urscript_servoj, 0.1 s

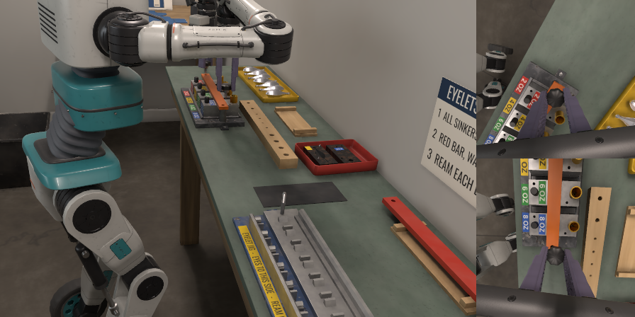R joints 90 29 -78 110 -86 101 -163, 394 -86 123, 1 0 -100, 91 -42 1, 29. L joints 117 38 -119 96 -70 77 162, 485 203 108, 0 0 -100, 93 37 0, 29. Torso joints 351. Base. Camera -329 -1246 566, 50 74 -44, 84 -53 6
servoj([1.5790, 0.5056, -1.3665, 1.9260, -1.4988, 1.7612, -2.8465]) # right
rq_move(197) # right
servoj([2.0466, 0.6613, -2.0726, 1.6710, -1.2144, 1.3473, 2.8249]) # left
rq_move(197) # left
set_torso([0.351])
set_base([0.000, 0.000, 0.0000])

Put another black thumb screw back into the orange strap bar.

servoj([1.5533, 0.5134, -1.3817, 1.9581, -1.5173, 1.7460, -2.8476]) # right
rq_move(255) # right
servoj([2.0474, 0.6612, -2.0729, 1.6722, -1.2153, 1.3473, 2.8261]) # left
rq_move(255) # left
set_base([0.000, 0.000, 0.0001])
